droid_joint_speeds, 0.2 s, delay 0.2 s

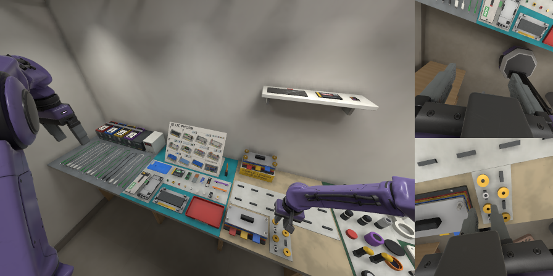R joints 124 29 20 108 -55 -42 66, 464 -244 103, 1 0 -100, -14 -99 0, 24. L joints 154 6 -53 78 48 -98 -24, 416 568 469, 0 0 -100, 0 -100 0, 94. Torso joints 789. Base. Camera 135 17 765, 78 17 -60, 21 -98 0

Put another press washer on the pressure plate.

[0.00, 0.01, 0.00, 0.00, 0.00, 0.00, -0.01, 0.74, 0.00, -0.01, 0.00, 0.01, 0.00, 0.00, 0.00, 0.00, 0.000, 0.000, 0.000, 0.00]
